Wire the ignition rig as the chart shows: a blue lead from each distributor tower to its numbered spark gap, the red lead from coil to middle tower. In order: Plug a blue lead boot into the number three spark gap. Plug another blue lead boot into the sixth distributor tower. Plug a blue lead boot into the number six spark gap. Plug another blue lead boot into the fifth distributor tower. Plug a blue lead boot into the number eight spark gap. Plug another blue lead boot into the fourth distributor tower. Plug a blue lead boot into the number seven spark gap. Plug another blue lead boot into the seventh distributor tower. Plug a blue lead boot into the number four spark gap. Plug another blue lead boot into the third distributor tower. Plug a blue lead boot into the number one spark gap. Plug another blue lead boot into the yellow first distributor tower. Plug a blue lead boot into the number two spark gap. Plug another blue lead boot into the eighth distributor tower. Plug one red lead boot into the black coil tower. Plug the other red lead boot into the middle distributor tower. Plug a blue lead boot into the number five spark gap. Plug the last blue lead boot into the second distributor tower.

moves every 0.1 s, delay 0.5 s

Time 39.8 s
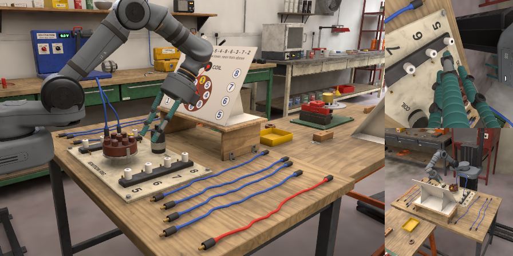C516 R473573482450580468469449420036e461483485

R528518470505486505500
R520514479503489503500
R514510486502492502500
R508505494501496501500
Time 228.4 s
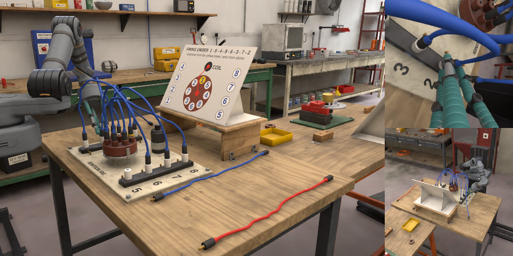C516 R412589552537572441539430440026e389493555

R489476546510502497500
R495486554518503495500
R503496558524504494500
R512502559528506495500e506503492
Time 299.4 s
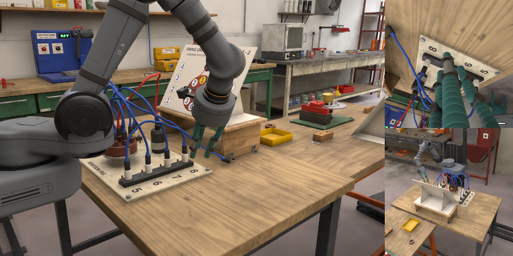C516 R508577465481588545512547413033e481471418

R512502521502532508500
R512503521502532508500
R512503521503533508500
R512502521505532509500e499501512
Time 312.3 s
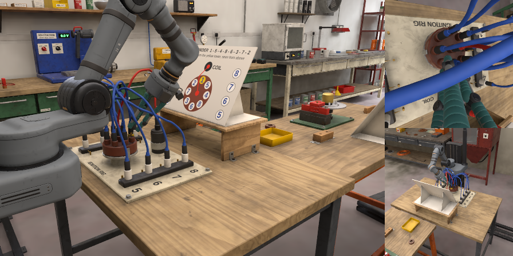C516 R453572511441580509421441512019e463474473

hold
R501505500
R501509500
R501511500500500499500
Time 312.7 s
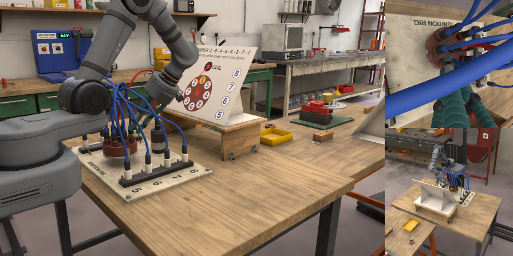C516 R453573511441580509421440513019e464474473

R501511500
R501512500
R501510500
hold
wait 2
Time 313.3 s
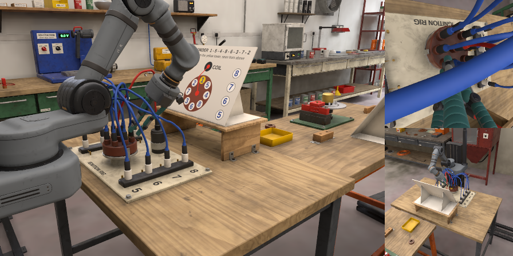C516 R453575511441580510421440513019e465475474

hold
hold
hold
hold
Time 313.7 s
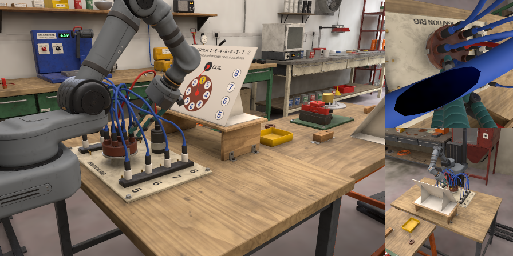C516 R453576511440579511422439513019e467476475

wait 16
R500511500499499496500
R500512500498498495500
R500510500
R500509500498499496510
R500509500499499497507
hold
hold
hold
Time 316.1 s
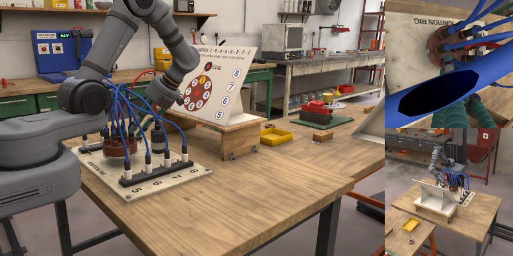C516 R453576511441580510421440512019e466476475

hold
hold
R500499500
R501498500
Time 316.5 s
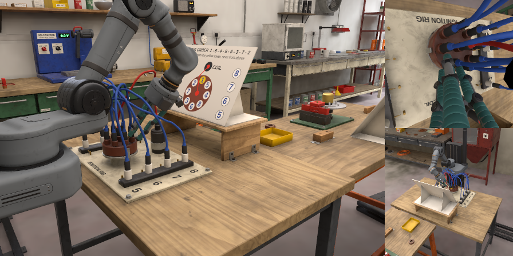C516 R453578511442581508420442512026e465476475

R505493499
R510486498500500500519
R517476497
R524468497
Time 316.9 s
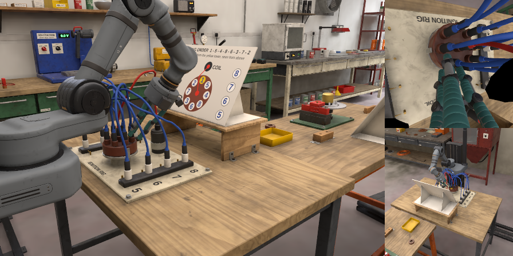C516 R453578511443582508419442512026e465476475

R534463500500500498500
R543462503501501497500
R550466506502501495500
R553470505502501492500
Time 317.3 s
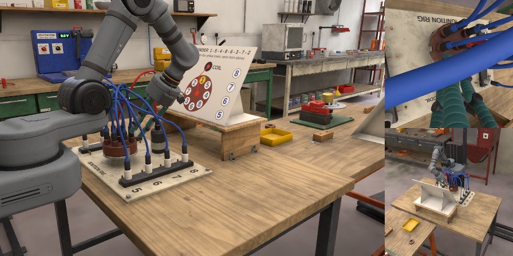C516 R456574510443582508419443512027e465475474

R550468494504502489500
R541465479505502488500
R527463462504502489500
R512467454503501491500
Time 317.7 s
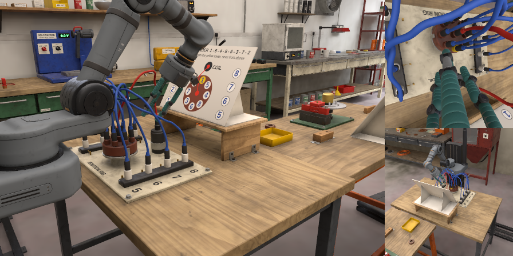C516 R470559510446584509417445513045e468474468

R500474455501501494500
R493482462499500497500
R492489472498499498500
R494494481
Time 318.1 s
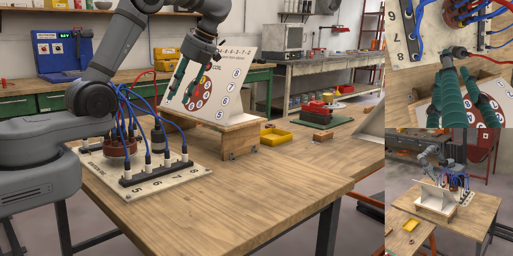C516 R491544508460590515410458512045e472473462

R496498490498500501500
hold
hold
hold
